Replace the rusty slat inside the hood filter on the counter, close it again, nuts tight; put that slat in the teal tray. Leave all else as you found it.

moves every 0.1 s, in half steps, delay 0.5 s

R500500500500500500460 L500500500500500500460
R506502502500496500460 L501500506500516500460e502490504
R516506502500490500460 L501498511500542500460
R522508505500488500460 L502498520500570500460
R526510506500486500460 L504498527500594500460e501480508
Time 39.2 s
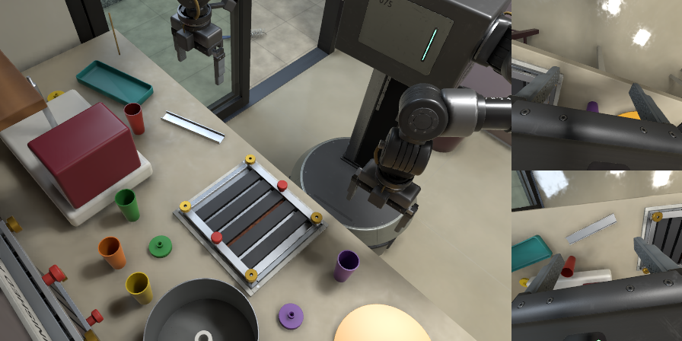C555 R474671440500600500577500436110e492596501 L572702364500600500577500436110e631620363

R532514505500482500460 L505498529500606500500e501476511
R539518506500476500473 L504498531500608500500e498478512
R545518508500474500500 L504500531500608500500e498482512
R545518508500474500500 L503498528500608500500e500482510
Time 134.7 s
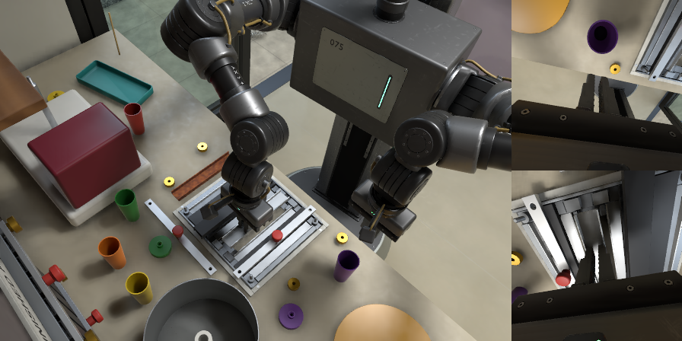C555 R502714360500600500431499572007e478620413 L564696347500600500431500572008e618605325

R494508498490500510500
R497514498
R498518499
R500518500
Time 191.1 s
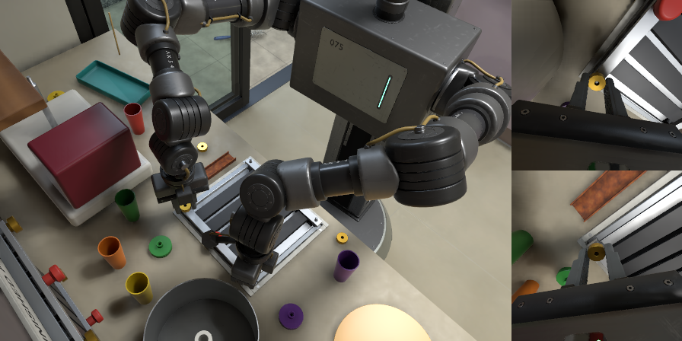C555 R467715373500600500592500538026e453628430 L505715332498600498538502593024e565621338

hold
hold
hold
hold
hold
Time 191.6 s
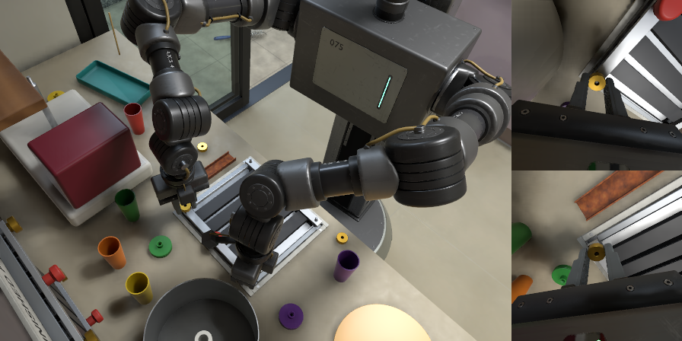C555 R467715373500600500590500543027e454628430 L505715332498600499538502593024e565621338

R500478503500498500500 L503478502
R503458510500490500500e507460513 L511458506500494500500
R506460538500462500500e496452535 L541460519500474500500
R509476566499430502500e481462554 L571478536500456500500
R508490580500414500500e472470565 L585490541503448500500
R508498587500406500500e472476565 L588496544503444500500
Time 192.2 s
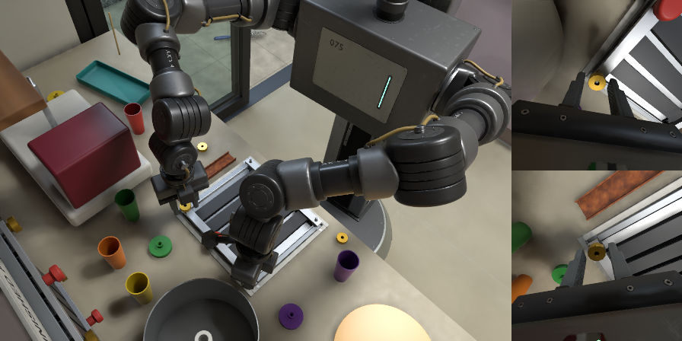C555 R467715373500600500590500543036e454627430 L505715332498600499538502593036e565621338

R509500586500406500500e475480564 L589500545503444500500
R509500586501406498500e479484562 L589500545503444500500
R509498586503406500500 L589500545502444497500
R510500587502404501500 L591500546502442497500
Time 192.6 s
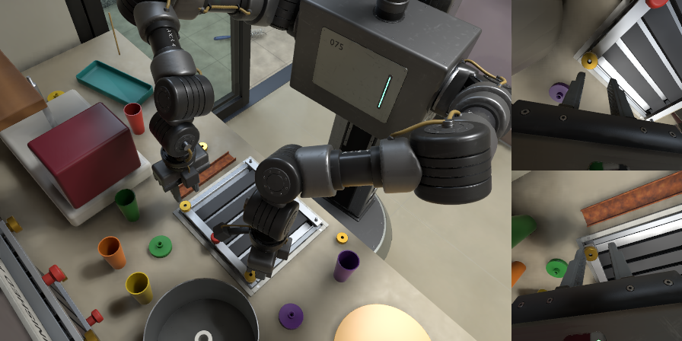C555 R468708381500600500574500567036e452619437 L513708336498600498521502598036e573616335

R508500583500408500500 L588500544502444497500e550492486
R509500576501416498500 L582500542502448497500e543488491
R505500558500436500500 L564500532501460498500e533492493
R504500537500460500500 L542502521501474498500e521496496
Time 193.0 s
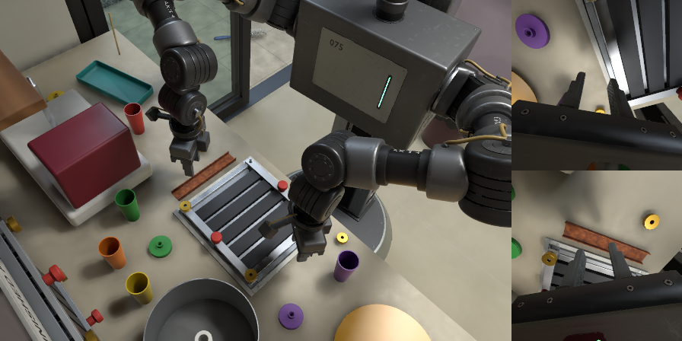C555 R470708399500600499512501599036e447614452 L532708346498600499479501598036e588614327

R502500517503482500500 L521502509501486498500
R499500504503494500500 L508500503
hold
hold
